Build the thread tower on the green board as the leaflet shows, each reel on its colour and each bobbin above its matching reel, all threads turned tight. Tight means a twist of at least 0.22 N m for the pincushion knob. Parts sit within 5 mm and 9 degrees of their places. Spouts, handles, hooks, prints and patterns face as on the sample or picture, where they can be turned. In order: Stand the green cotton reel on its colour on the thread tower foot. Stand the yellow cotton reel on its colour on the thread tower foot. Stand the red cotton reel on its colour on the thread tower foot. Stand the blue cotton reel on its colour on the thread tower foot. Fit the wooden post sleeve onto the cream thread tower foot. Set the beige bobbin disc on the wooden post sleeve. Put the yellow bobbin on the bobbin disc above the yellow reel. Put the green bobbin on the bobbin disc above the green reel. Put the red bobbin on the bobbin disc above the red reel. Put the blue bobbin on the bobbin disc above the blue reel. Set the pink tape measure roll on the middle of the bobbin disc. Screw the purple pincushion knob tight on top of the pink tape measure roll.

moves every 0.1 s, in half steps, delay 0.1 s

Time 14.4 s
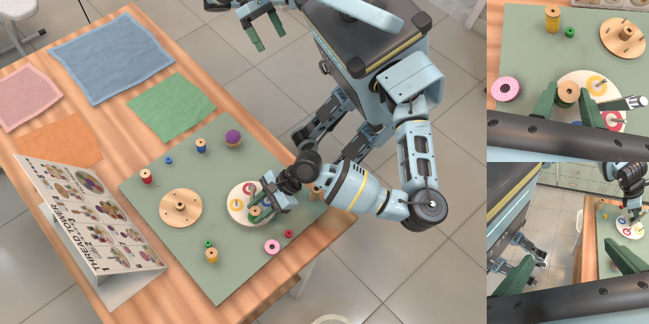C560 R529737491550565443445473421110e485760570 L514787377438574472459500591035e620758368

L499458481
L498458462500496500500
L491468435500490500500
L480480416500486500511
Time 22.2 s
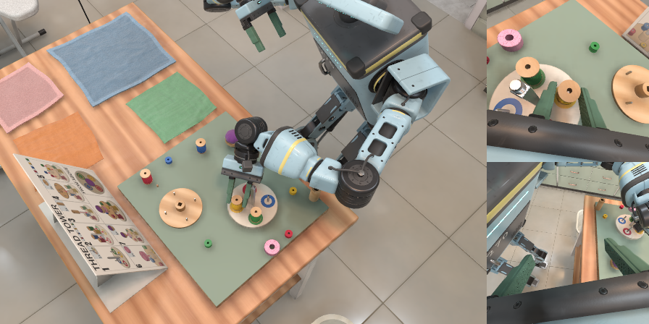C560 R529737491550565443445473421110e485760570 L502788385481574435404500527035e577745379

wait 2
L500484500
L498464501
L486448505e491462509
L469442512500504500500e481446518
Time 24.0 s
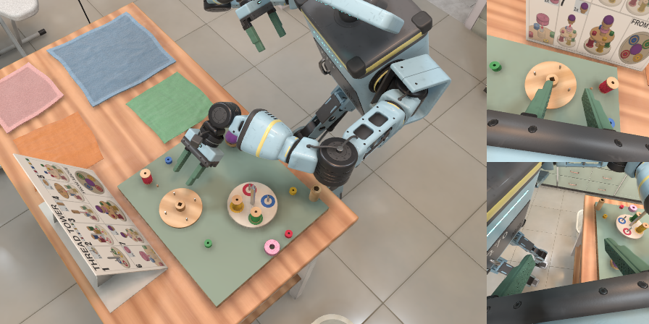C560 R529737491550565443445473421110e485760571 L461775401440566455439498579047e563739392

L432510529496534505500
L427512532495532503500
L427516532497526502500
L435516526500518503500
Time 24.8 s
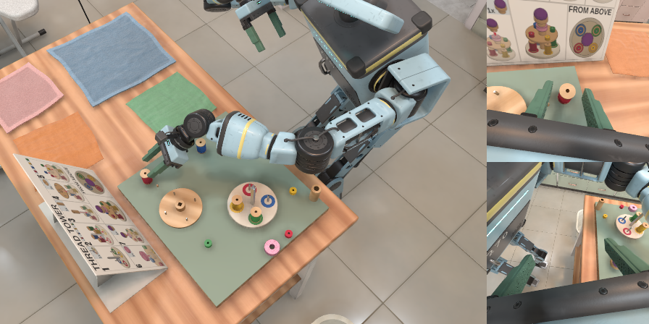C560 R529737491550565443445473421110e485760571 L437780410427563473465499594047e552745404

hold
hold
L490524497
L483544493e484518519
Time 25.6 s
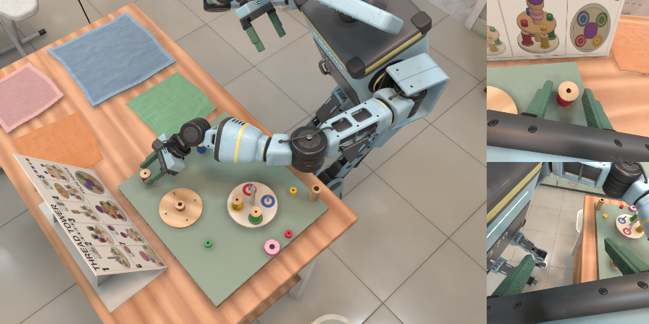C560 R529737491550565443445473421110e485760570 L434791409427563473465499594047e550750407

hold
hold
L500500500500500500473
hold
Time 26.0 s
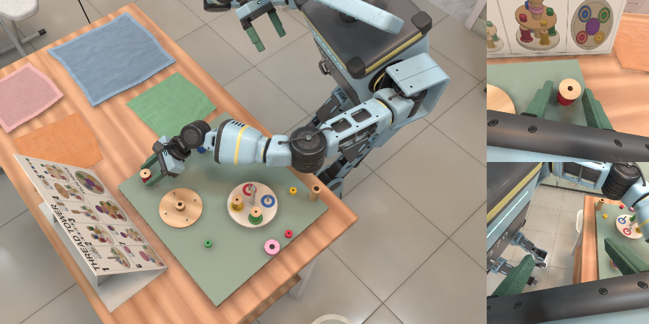C560 R529737491550565443445473421110e485760570 L434792409427563473465499594046e550750407

hold
hold
hold
hold
L503482500
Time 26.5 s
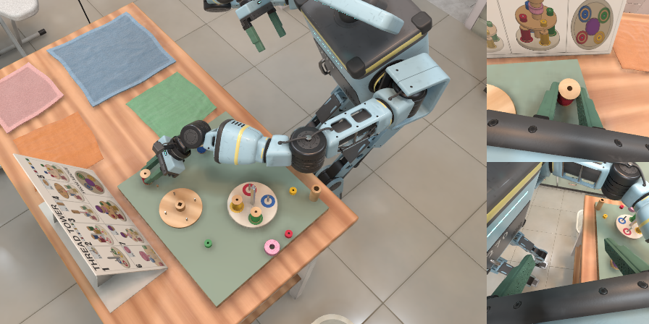C560 R529737491550565443445473421110e485760570 L435792409427563473465499594028e550750407

L509462499
L527446496
L550442494
L573446489500502500500
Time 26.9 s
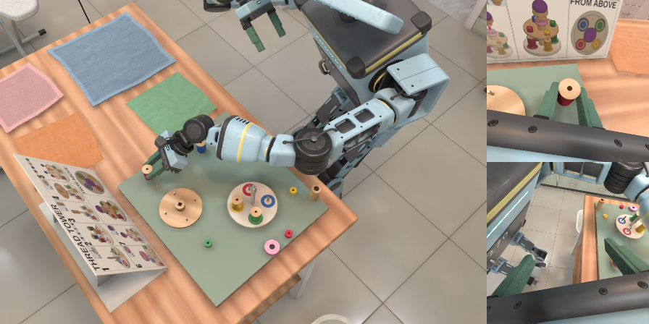C560 R529737491551565443445473421110e485760570 L440781409427562473465499594028e554745401

L591458487
L600470485500502500500e576474427
L604480487e580476433
L606488486500502497500
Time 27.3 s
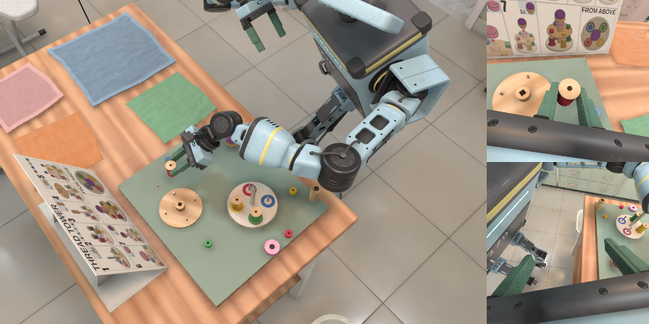C560 R529737491551565443445473421110e485760570 L461774406426562474467500594028e570739385

L607492485
L607498485502502499500
L608500487
L608504487500502500500e597500461
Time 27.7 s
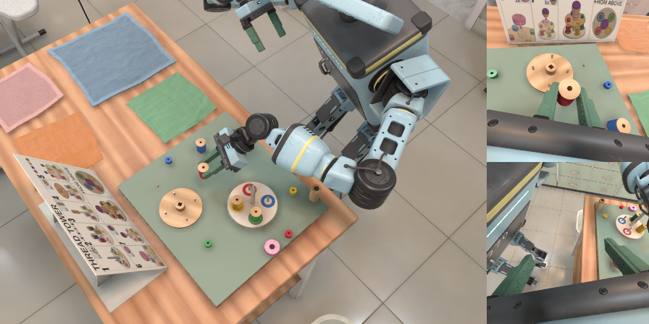C560 R529738491551565443445473421110e485760570 L485772403426562475468499595028e589739374

L603508486
L591512487500502497500
L579514490
L560514492
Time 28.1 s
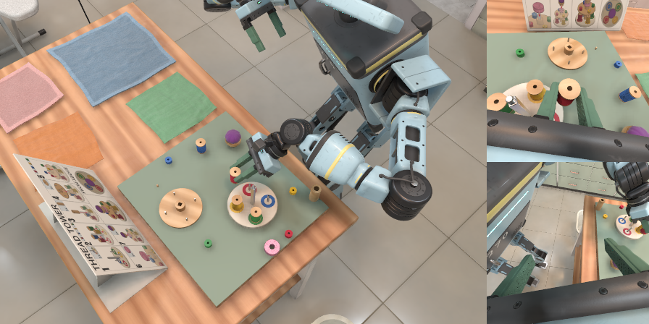C560 R529737491551565443445473421110e485760570 L505774401426562476470500595028e608741368

L541514495500502500500
L522514497
L510510497
hold
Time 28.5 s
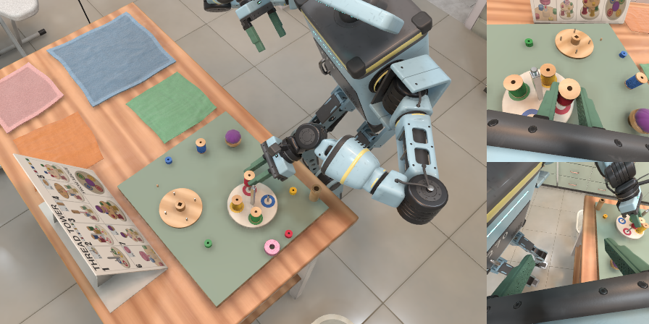C560 R529737491550565443445473421110e485760570 L511777400425562477470500596028e614743368

L500502500
hold
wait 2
L500504500
L500506500
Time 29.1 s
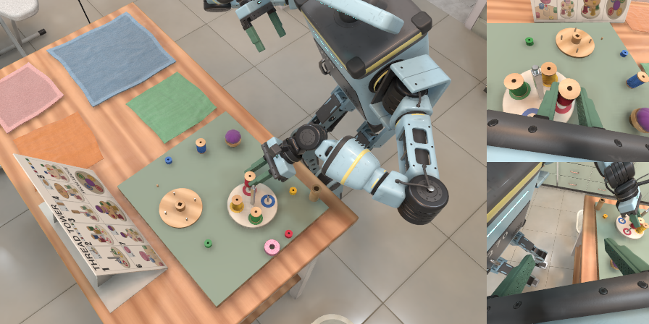C560 R529737491550565443445473421110e485760570 L511777400425562477470500596028e614743367

L500508500
L500510500
L501510502
L501510502
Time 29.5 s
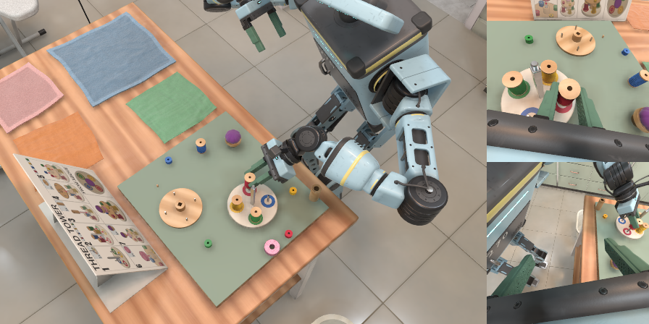C560 R529737491550565443445473421110e485760570 L511779400425562477470500596028e614744367

L500512500
L500512500
L500512500
L500510500
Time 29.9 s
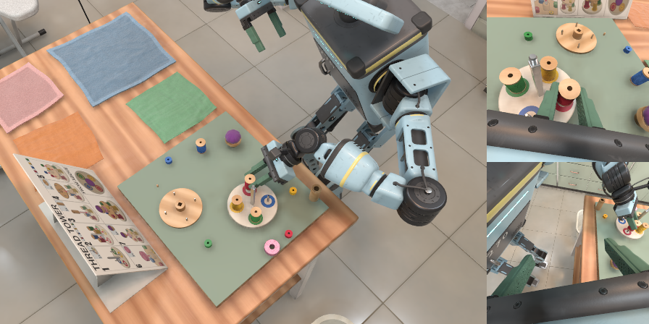C560 R529737491550565443445473421110e485760570 L511782400425562477470500596028e614745367

L500510500
L500512500
L500512500
L500512500e500498500
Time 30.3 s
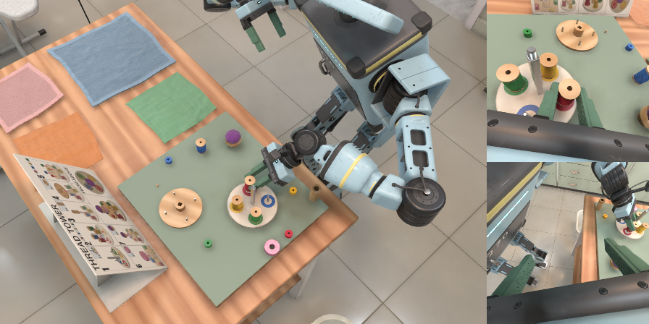C560 R529737491550565443445473421110e485760570 L511784400425562477470500596028e614746367

L500512500
L500510500
L500512500
L500510500
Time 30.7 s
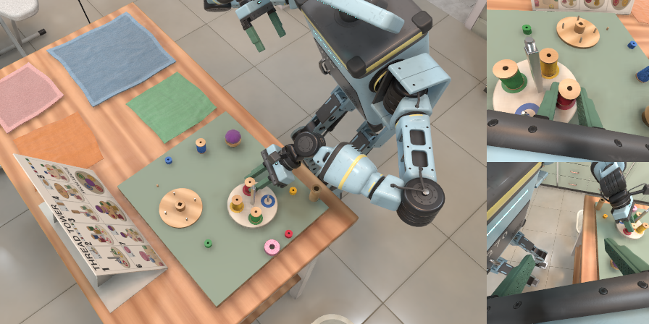C560 R529738491551565443445473421110e485760571 L511786400425562477470500596028e614746367

hold
hold
L500502500500500500510
L500502500502500499506
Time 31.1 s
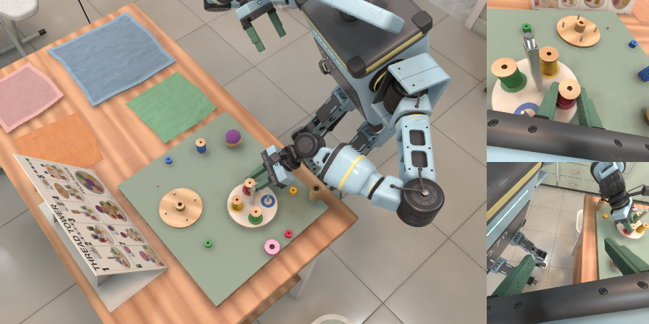C560 R529738491550565443445473421110e485760571 L511787400425562477470500596034e614747367

hold
hold
hold
hold
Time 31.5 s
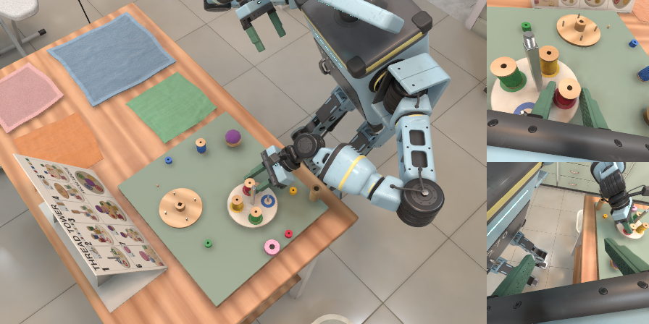C560 R529737491550565443445473421110e485760571 L511787400426563477470499596034e614747367

hold
hold
L500482500
L497464502
L481456518
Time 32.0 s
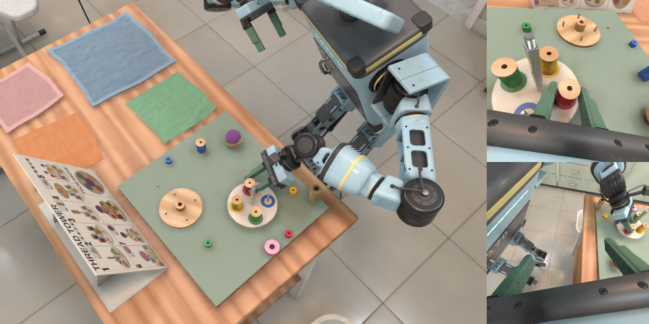C560 R529737491550565443445473421110e485760571 L511785400426563477470499595034e614745367

L463458538500504497500e444474508
L442470561501512494500e420472515
L432484573502518489512e409472523
L428494578501524484500
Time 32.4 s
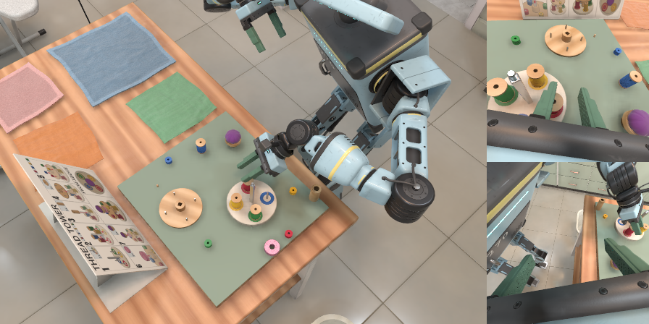C560 R529738491550565443445473421110e485760570 L502778409427565481476500597034e598740371

L428500581502528482500
L428506581503528483500
L430506577502524486500e418490544
L437508567502518489500e428492544
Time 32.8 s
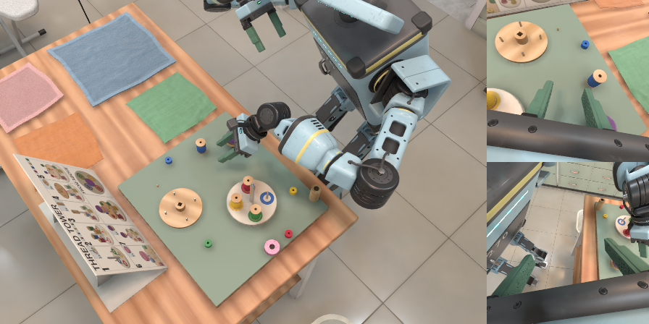C560 R529738491550565443445473421110e485760570 L486778426433574497495500600046e579737379

L448510554501512492500e439498541
L467512536e461504528
L482512520e480506514
L493506507e493502505
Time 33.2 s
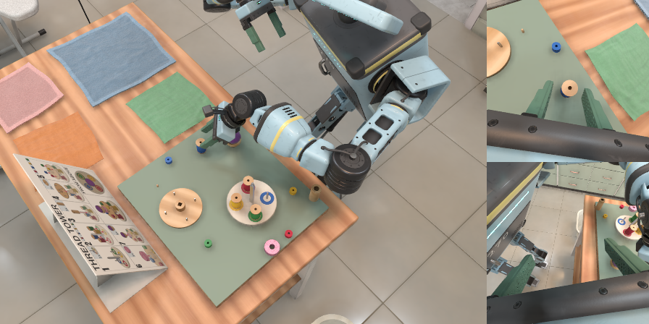C560 R529737491550565443445473421110e485760570 L476780437437578502502499600046e569737386

L498506501e498502501
Le502500499
hold
hold
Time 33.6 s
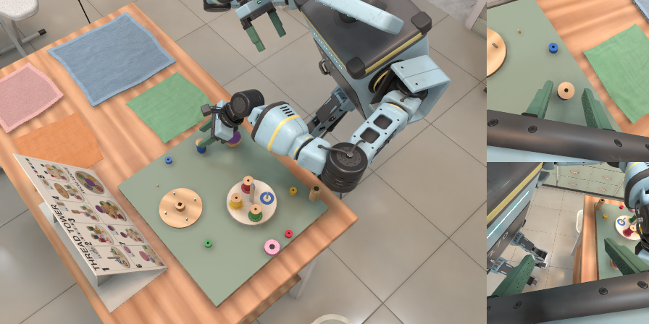C560 R529737491550565443445473421110e485760570 L475781437437578502502499600046e569737386

hold
L499498498
hold
hold
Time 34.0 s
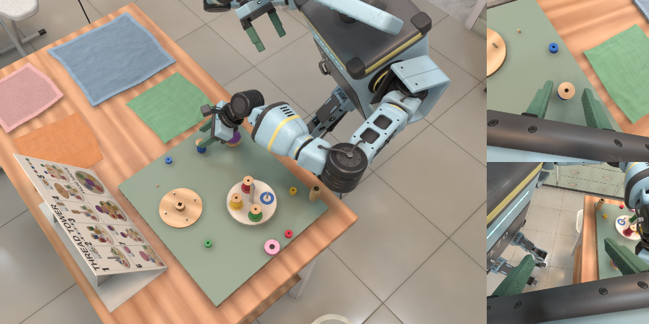C560 R529737491550565443445473421110e485760570 L475781437437578502502499600046e569737386

hold
L493522500
L487544502
L488550501
L493536500
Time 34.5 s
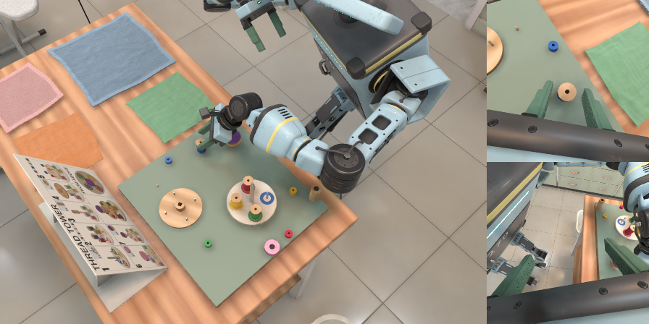C560 R529738491550565443445473421110e485760570 L474787437437578502502499600046e567741387

L497524500
L500514500
hold
L500502500
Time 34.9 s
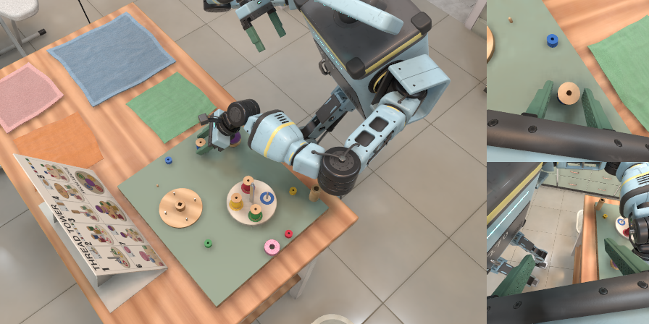C560 R529737491550565443445473421110e485760570 L473791437437578502502499600046e567743387

L500500500500502500473
hold
hold
hold
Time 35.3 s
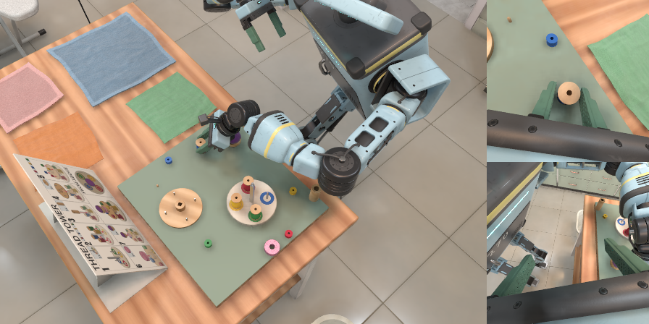C560 R529737491550565443445473421110e485760570 L473791437437578502503499600029e567743387

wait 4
L501502502
hold
hold
hold
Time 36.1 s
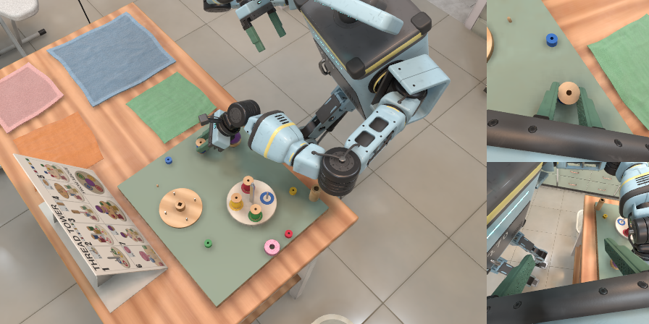C560 R529737491550565443445473421110e485760570 L473791437437578502503500600028e567743387

L510488497500498500500e508488494
L521472492500496500500e518478487
L542458483500494500500e533474477
L562456473500494500500e548472468
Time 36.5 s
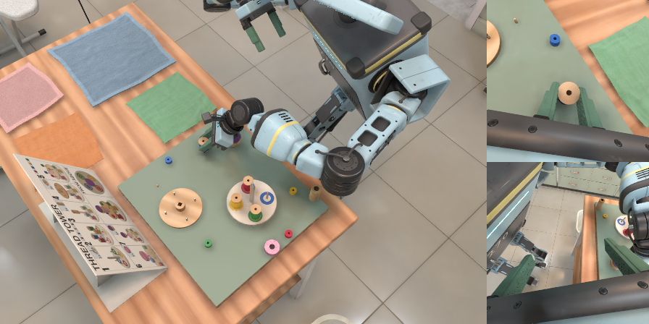C560 R529738491550565443445473421110e485760570 L478786436437578501501500600028e570740385

L577456460500492500500
L585460450502492499500
L587466443502492499500
L584466435500492500500
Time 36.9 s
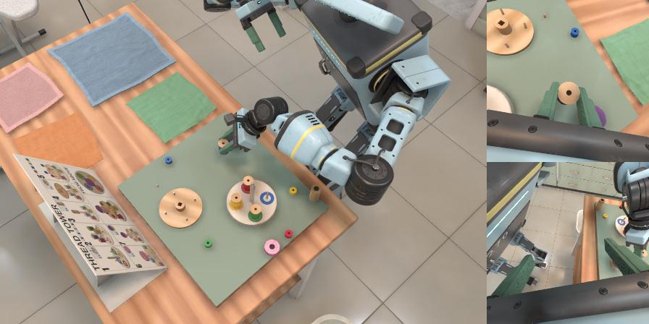C560 R529738491551565443445473421110e485760571 L496778426437577497495499600028e587736375

L582472429499490498500
Re500498500 L577476426499490498500e602496471
L574480418500492500500e609502477
L566488416500492500500e603514483
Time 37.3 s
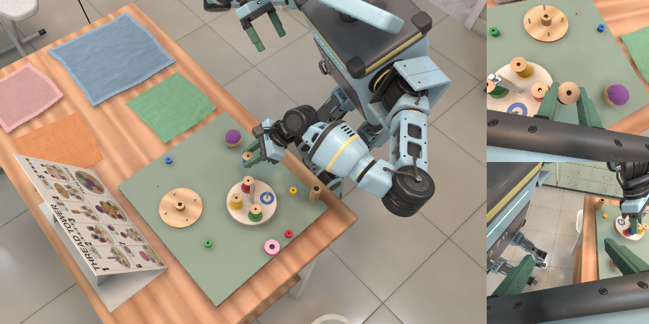C560 R529737491550565443445473421110e485760571 L513772409437577493488500599028e610736369

L555500422500492500500e589518491
L543510433499494498500
L525520453499496498500
L514524471500496500500
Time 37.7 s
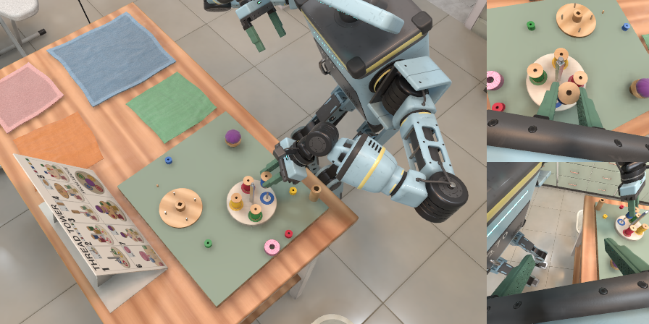C560 R529737491550565443445473421110e485760571 L522774395438577490484500599028e626740368

L505520487
L501514494500498500500
hold
hold
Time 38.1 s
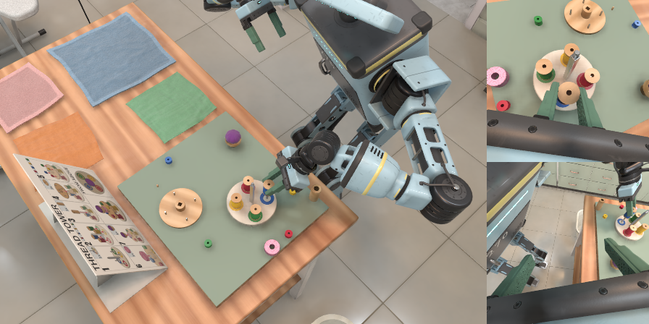C560 R529738491550565443445473421110e485760571 L523777393438577489482500598028e627741368

hold
L500500500
L500504500
L500508500
L500510500
L500510500
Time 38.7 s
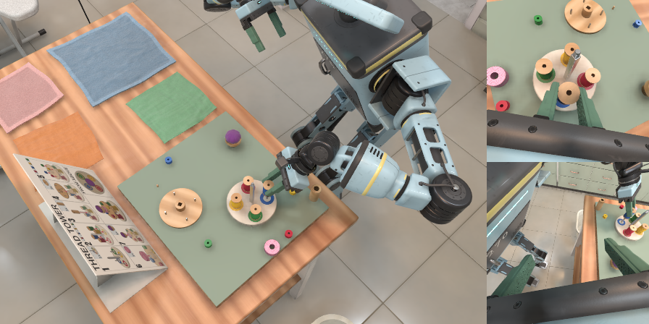C560 R529737491550565443445473421110e485760571 L523778393438577489482500598028e627742368

L500512500
L500512500
L500512500
L500512500
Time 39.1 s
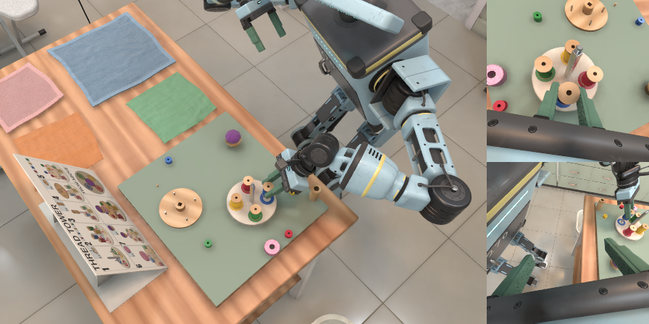C560 R529737491550565443445473421110e485760571 L523780393438577489482500598028e627743367

L500512500
L500510500
L500510500
L500512500
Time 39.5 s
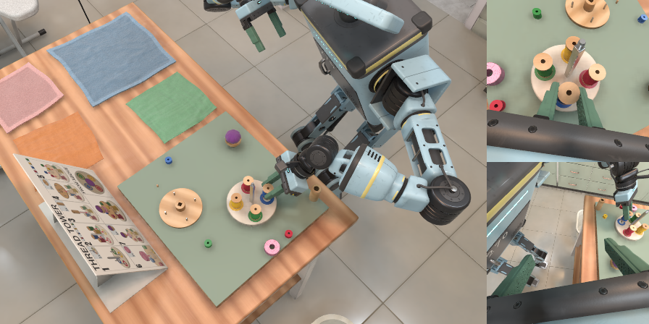C560 R529737491550565443445473421110e485760571 L523783393438577489482500598028e627743367

L501512502
L500512500
L500510500
L500510500
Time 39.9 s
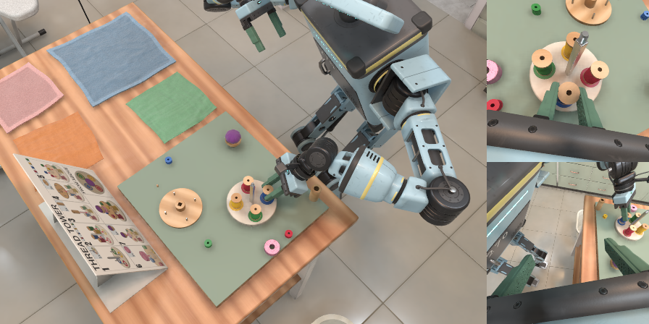C560 R529737491550565443445473421110e485760571 L523786393438577489482500598028e627744367

L500512500
L500508500
hold
hold
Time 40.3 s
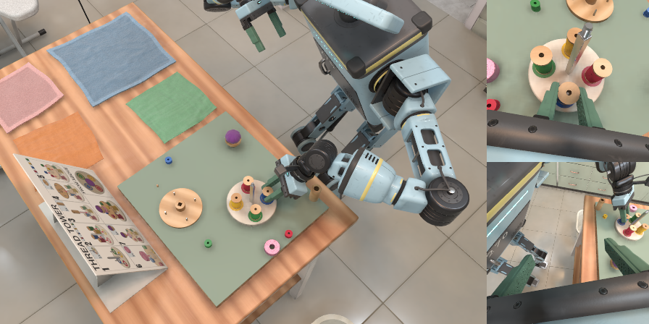C560 R529737491550565443445473421110e485760571 L523787393438577489482500598028e627745367

L500500500500500500510
L500500500500500500507
hold
hold
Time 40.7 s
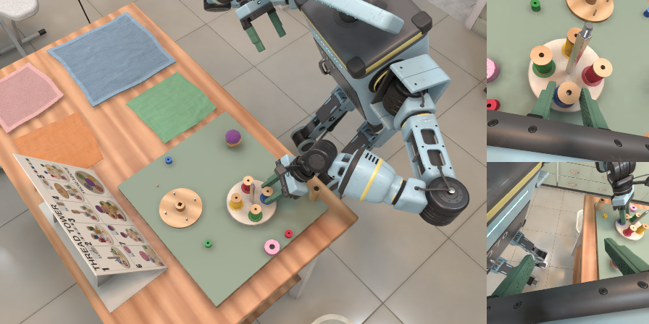C560 R529737491550565443445473421110e485760571 L523787393438577489482500598035e627745367

hold
hold
L500484500500504500500
L504466502502510499500
L514448502500516497500
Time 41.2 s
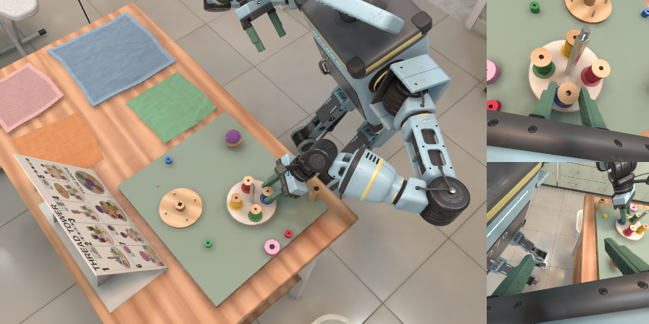C560 R529737491550565443445473421110e485760571 L523784393437578491485500599035e628744367

L526438501499520498500
L544436503499524498500
L565446505500526497511
L581462506500526497500
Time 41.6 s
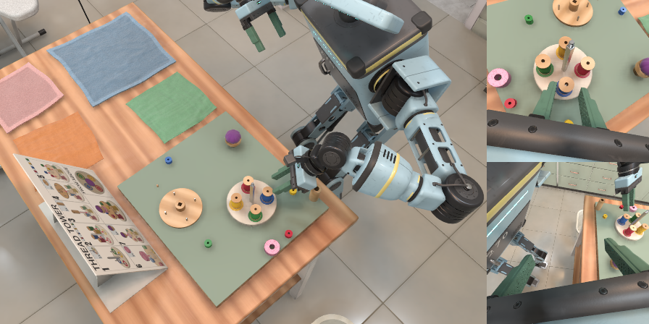C560 R529738491551565443445473421110e485760571 L533771394438578501502500600038e638743369

L589480505500526497500
L594498504500526497500
L589512505500526497500e586528535
L572528505500524497500e569530535
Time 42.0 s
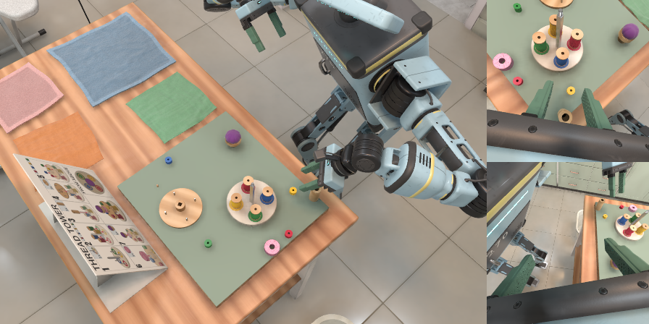C560 R529738491550565443445473421110e485760570 L552769395440579513521501598046e658747376

Re499502496 L551540503500520497500e550526529
L530538501500516497500
L513526501499510498500
L503516500
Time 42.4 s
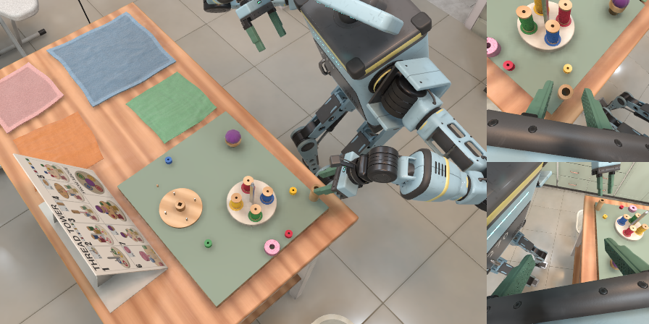C560 R529737491550565443445473421110e485760570 L560776395443580519532500595046e665751380

hold
hold
hold
L494522502
L488542504
